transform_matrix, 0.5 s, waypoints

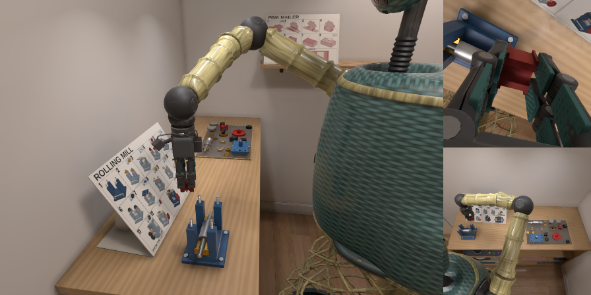R 494 299 209, 1 0 -100, 60 -80 0, 31. Base. Camera 43 771 624, 51 -74 -44, -83 -56 -1
matrix: 0.802 0.597 0.008 0.494 0.597 -0.803 0.001 0.299 0.007 0.005 -1.000 0.209; gripper: 0.031
base: 0.000 0.000 0.000

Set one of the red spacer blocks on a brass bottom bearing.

matrix: 0.899 0.439 0.001 0.385 0.439 -0.899 0.002 0.370 0.002 -0.001 -1.000 0.206; gripper: 0.020
